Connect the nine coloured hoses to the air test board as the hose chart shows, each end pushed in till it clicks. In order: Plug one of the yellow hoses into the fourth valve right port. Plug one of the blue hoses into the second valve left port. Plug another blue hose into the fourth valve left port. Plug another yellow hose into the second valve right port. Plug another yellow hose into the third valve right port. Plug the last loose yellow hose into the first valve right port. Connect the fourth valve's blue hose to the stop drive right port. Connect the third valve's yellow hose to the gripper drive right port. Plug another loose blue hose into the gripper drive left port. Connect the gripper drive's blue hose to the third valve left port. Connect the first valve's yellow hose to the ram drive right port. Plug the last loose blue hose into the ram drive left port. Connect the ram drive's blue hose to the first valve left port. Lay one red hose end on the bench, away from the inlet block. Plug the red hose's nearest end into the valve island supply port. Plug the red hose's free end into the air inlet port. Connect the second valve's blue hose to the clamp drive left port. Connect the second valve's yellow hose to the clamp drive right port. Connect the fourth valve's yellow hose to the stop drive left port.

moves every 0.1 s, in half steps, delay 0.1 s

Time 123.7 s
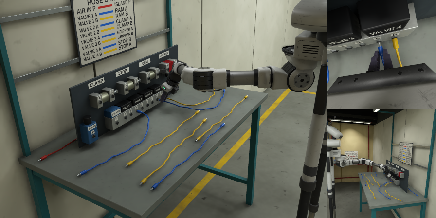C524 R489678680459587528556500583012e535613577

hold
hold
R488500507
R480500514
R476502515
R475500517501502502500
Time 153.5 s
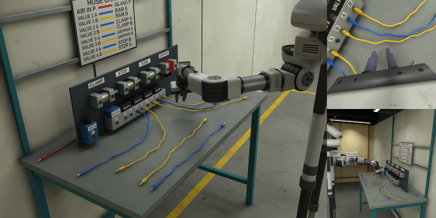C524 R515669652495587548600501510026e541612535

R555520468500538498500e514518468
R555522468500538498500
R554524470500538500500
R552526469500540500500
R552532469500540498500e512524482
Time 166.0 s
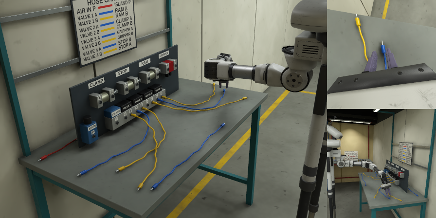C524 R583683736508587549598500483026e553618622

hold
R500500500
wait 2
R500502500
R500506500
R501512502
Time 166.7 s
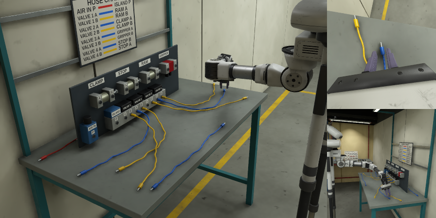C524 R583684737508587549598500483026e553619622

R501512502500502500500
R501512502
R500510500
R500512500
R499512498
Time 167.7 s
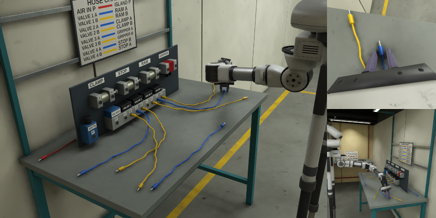C524 R583690737509587549598500482026e554623623

R504508509e506496508
R504510509
R502512511
R500502500
hold
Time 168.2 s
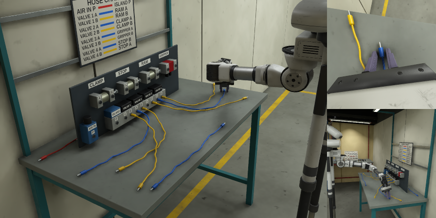C524 R584690738509587548598500482026e554622624

hold
hold
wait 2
R500504500
R500504500502502499474
hold
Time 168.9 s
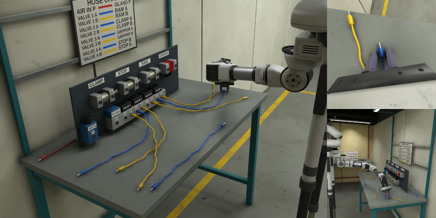C524 R584690738509587549598500482026e554622623

R500504500500500500500
hold
hold
hold
hold
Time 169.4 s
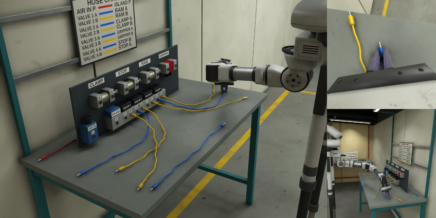C524 R583690738509586550598500482012e554622623

hold
R494486492498498500500
R481468483498494500500
R460452468498486500500
R444448452498480500500e463464448
R430448440498478500500e458458435
R425452435498478500500e461462431
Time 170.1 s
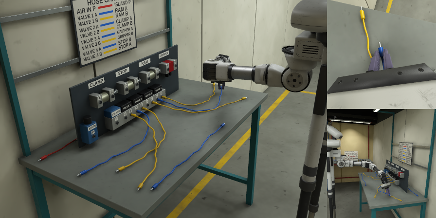C524 R574680730504587549600500493012e546615613

R421458434498476500500
R419460434498476500500
R420466432498476501500e475466432
R417464433498476500500e479464433
R420466432496476499500e483472434
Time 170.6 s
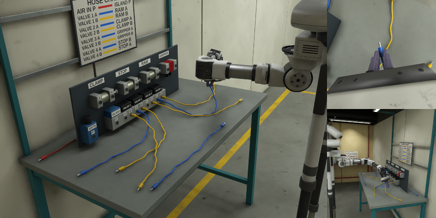C524 R553669712493587548599500514012e538606594

R418468431496476499500e485474431
R418470431498476500500e489476434
R416470431498476500500e492476437
R418472431498476500500e495480435
R418470431498476500500e498482440
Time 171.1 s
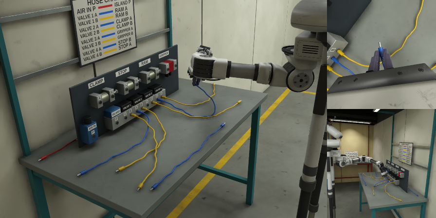C524 R531661693484588544593500536012e536600576

R418472431498474500500e499484442
R416474431498474500500e502482447
R415474433498476500500e504484449
R415474433498476500500e504486456
R415474433498476500500e505486460
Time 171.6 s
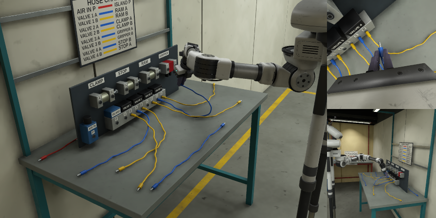C524 R509653675475589538583499556012e536596562

R414476430498476500500e506486465
R414476430498476500500e505490468
R413476432498476500500e504494476
R414478437498476500500e504492482
R416480439498476500500e502494490
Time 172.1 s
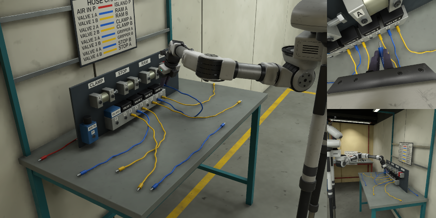C524 R487647657468590530569500573012e538594554

R424482447498480500500e501496496
R434486456498482500500e500498502
R447492471500488500500e499500506
R459496484e498502510
R477498493
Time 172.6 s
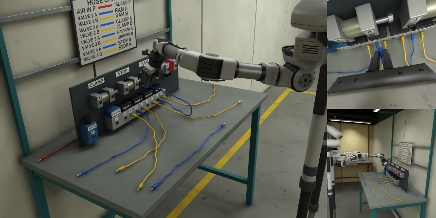C524 R469643646465590525557499582012e538594554

R492498498
hold
R500500500
hold
hold
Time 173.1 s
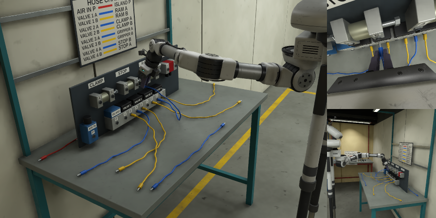C524 R467643645465590525557500582012e538594554

hold
hold
hold
R501498502504500507500
R501494504509500512500
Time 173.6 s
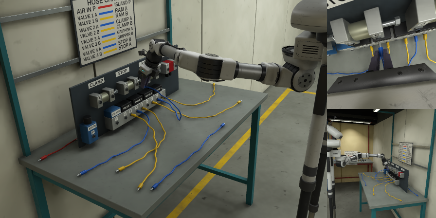C524 R467643645463589526557500582012e538594553

R499494504508500510500
R493498503
R490502506
R490502508
R490500506
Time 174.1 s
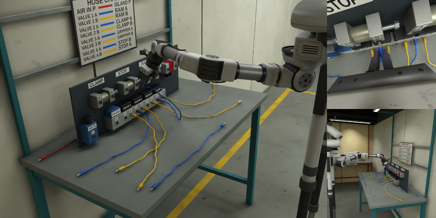C524 R466642646460587529557499582012e538595552

R490500506
hold
hold
R497500503
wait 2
R488500509
R480502516
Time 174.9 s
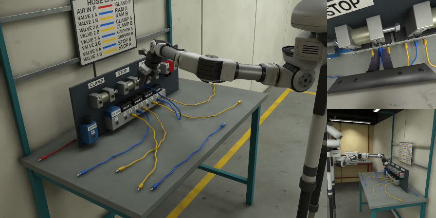C524 R465642647460587528557499582012e537595555

R477502517
R475502519
hold
R483500512503500505500
R488500509
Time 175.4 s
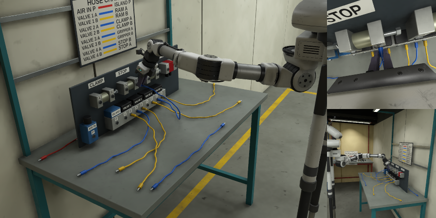C524 R463642648461588527557499582012e537596558

R492500506e501494494
R497500503e502492490
R500500502
hold
hold
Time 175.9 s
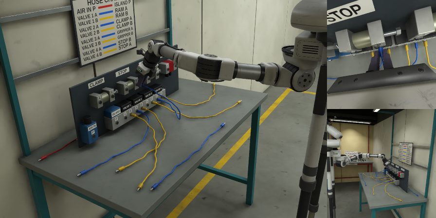C524 R463642648460587528557499583012e537595556

R502500500
R504498499
hold
hold
R502498500500500500500
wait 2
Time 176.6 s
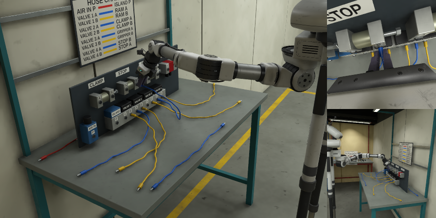C524 R463642648459587529556499583012e537595556

hold
R500500500
hold
hold
hold
R500500500500500500514
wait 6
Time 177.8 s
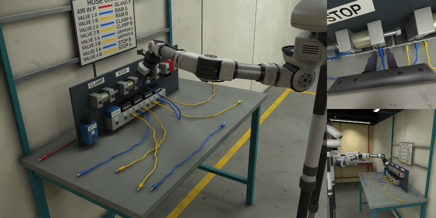C524 R463642648459587529556499583026e537595556

R511490496500502500500
R529474492500508500500
R553466494500516500500
R579470504500526500500
R599484515500532500500e512488458
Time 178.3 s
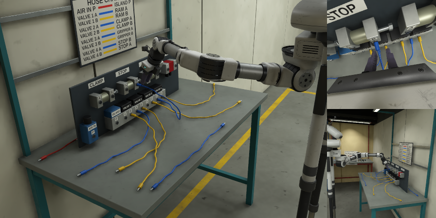C524 R473637648462586533565500576026e539593549

R608498523500536500500e511492463
R611510528500538500500e506504475
R612520532500538498500e502514484
R611528534500536498500e500514490
R609530536500536498500e497518497
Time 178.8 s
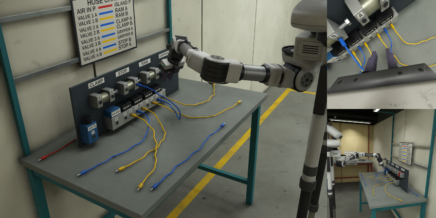C524 R502640655475586543586500551026e540593542

R607532535500538500500e495520505
R604534537500538500500e493522511
R604538537499538498500e491522520
R604540537499536498500e489526522
R602540536500536500500e489526530
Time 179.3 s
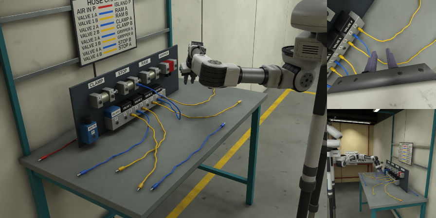C524 R530649665491587549598500519026e538599546

R602542536500538500500e489524537
R602542538500538498500e488530540
R600544538500536498500e489528547
R600544536500536500500e490528551
R598546536500536500500e492530560
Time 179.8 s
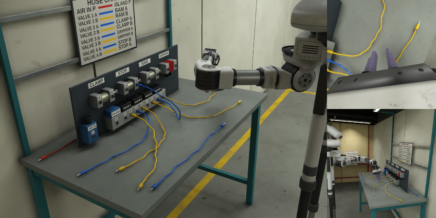C524 R556661675507587549599500486026e536606557

R598546537500536500500e493534564
R598548537500536500500e496530569
R596550537500536500500
R593550534500536498500
R585546532500534498500e507532567
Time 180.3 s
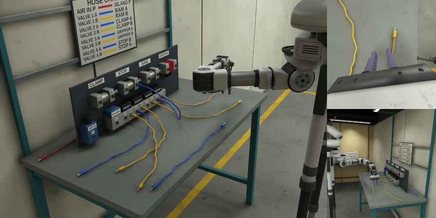C524 R582674685523587544589500454026e535615575

R574542528500528500500e510524564
R559534522500522500500e509522549
R544530514500514500500e508516537
R525520508500508500500
R509508504
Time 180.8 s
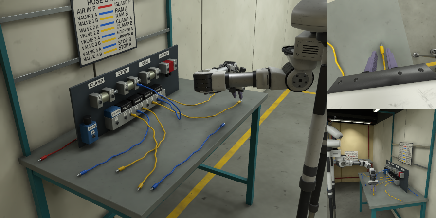C524 R596683690530587539579499439026e537620587

hold
hold
hold
R500510502502502500500
R501520504502504500500
R501528504500504500500
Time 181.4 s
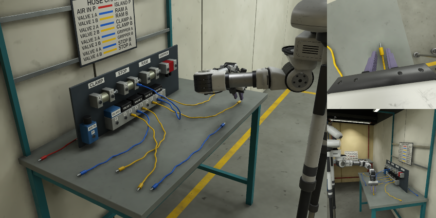C524 R596685691531587539578500438026e537621588

R501530502
R500526502500502500500
R500518500
hold
R500502500
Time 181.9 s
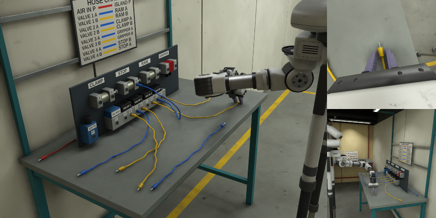C524 R596690691532587538577500436026e538625588

R500502500500500500474
hold
hold
hold
hold
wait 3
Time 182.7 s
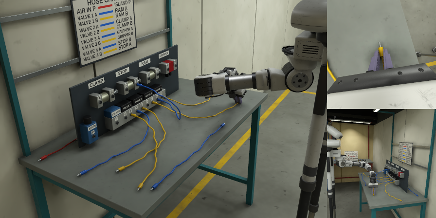C524 R596690691532587538577500436012e538625588

R486490505500494500500
R471476512500486500500
R455464518500476500500e496476493
R446460520500466500500e494468490
R442456521500460500500e496468493
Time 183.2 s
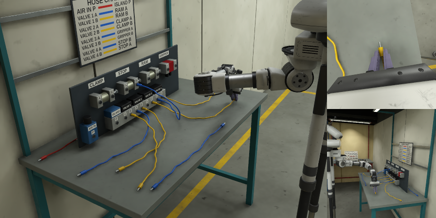C524 R588684694525587543586500450012e537621587

R442458521500460500500e497472495
R442460521500460500500e497472495
R442460521500460500500e498470500
R440460521500462500500
R439460523500462500500
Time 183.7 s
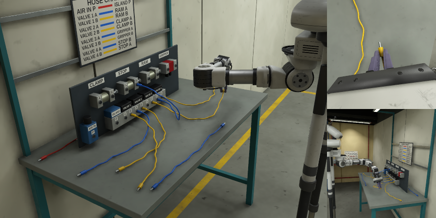C524 R572673700508587549599500484012e536613586

R439460523500460502500
R440462521500460502500e503470513
R440462521500460500500e505466515
R440462521500460500500
R440462521500462500500
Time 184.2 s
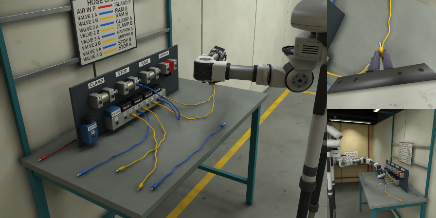C524 R556663705490587549598500520012e537606590

R440462521500462500500
R440464521500460502500
R440464521500460502500e512470529
R439464523500460500500e513472532
R437464522500460500500e515478534
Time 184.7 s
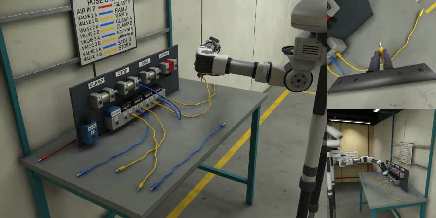C524 R540652711474587542584500554012e540600597

R440466521500462502500e518480539
R437466522500462502500e520480544
R437468522500462500500e522484546
R442472521500464500500e524488547
R452480520500474502500e520496536
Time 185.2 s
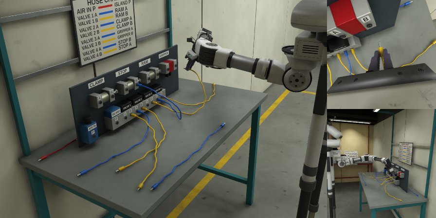C524 R524644717461587530561500579012e545596608

R463490516500488502500e514500528
R479496509
hold
hold
hold
hold
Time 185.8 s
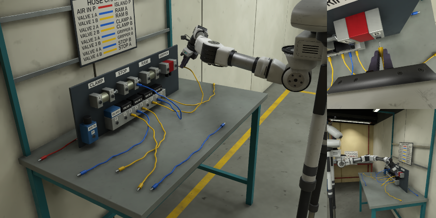C524 R519642719459587528557500582012e547596612

hold
R500500500500498500500
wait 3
R497500503
R492498506
R490498508
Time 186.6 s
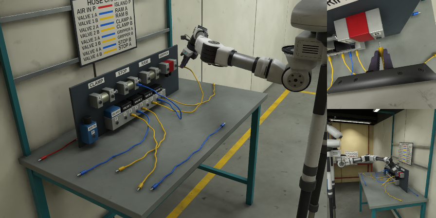C524 R519642719459587528556500583012e548596613

R490500508
R492500508
R492500506
hold
hold
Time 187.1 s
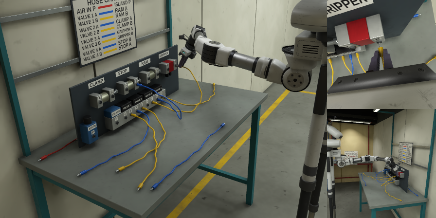C524 R517642721459587528556500583012e549597614

R498500501
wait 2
R490500508
R481500512
R478500515
R478500515
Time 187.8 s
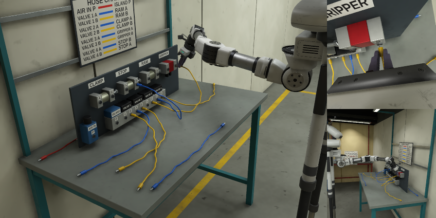C524 R515642722460588527556500583012e550597617

hold
hold
R492500506
R498500501
R500500500
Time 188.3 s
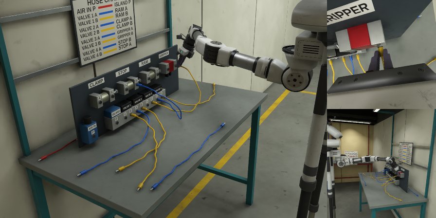C524 R514642723460588527556500583012e550598617

R503500497
R505500497
hold
hold
R500498498500500500500
hold
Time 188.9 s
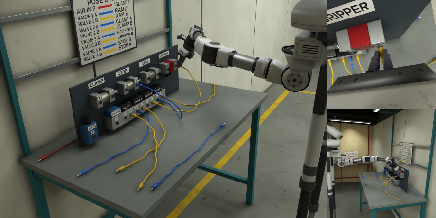C524 R514642723459586529557500582012e549598616

hold
hold
R500500500
hold
hold
hold
R500500500500500500514
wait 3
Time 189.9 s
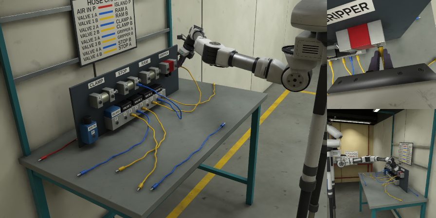C524 R514642723459586528556500583017e549598616

hold
hold
R502496499
R510486492499498498500
R518474486499492498500
R530464478500480500500
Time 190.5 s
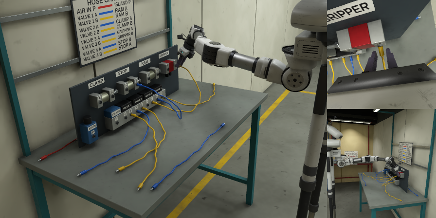C524 R515640722459587527555500583026e549596615

R540462468500470502500
R550470462500464502500e504466491
R555484458500464500500e502474492
R555496458500466500500e501480494
R548498462500468500500
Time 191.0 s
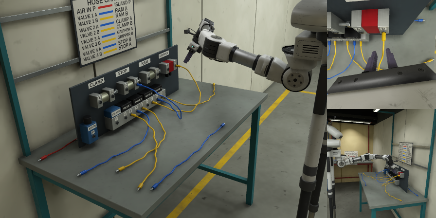C524 R528633713452587515530500595026e550589613

R537494472500478500500
R527492482498488500500
R512494491
hold
hold
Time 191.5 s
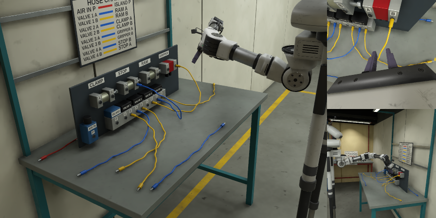C524 R535632707451587508517500599026e550588613

hold
B501498500
B505494500
B510489500
B516483500
B520477500
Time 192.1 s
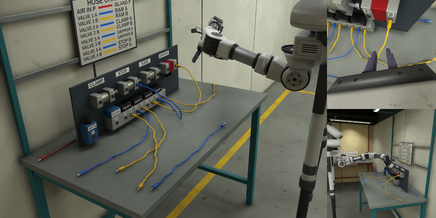C524 R534632711451587508517500599026e549588618

B524471500
B528467500
B532464500
B534461500
B536459500
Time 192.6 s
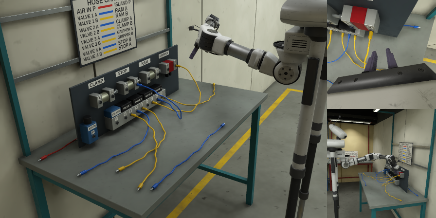C524 R532632733451587508517500599026e547588642

B537458500
B537457500
B537457500
B536458500
B534461500
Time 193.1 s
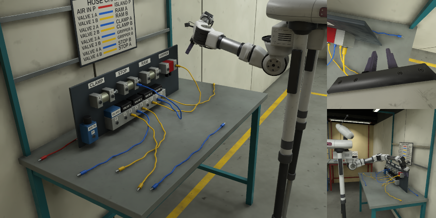C524 R528632763451587508517500599026e543588671

B531463500
B529467500
B525471500
B521476500
B516481500
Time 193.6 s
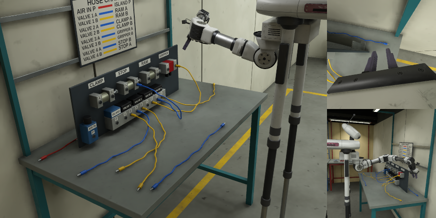C524 R526632786451587508517501599026e541588693

B512487500
B507493500
hold
hold
hold
